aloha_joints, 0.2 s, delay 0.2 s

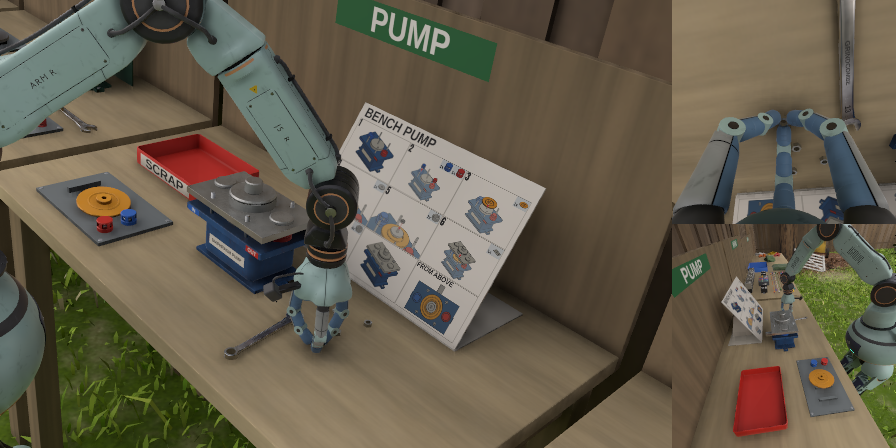R joints 41 39 98 8 37 -98, 383 -347 21, 1 0 -100, 63 78 0, 9, tips 0 -13 147, 11 6 147, -11 6 147. Torso joints 287. Base. Camera -324 -1022 758, 64 60 -48, 73 -68 12
[0.712, 0.686, 1.708, 0.140, 0.648, -1.708, 0.07, 0.000, -0.013, 0.147, 0.011, 0.006, 0.147, -0.011, 0.006, 0.147, 0.287, 0.000, 0.000, 0.000]

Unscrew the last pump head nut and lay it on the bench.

[0.710, 0.700, 1.704, 0.132, 0.639, -1.694, 0.00, 0.000, -0.009, 0.144, 0.006, 0.003, 0.144, -0.006, 0.003, 0.144, 0.287, 0.000, 0.000, 0.000]
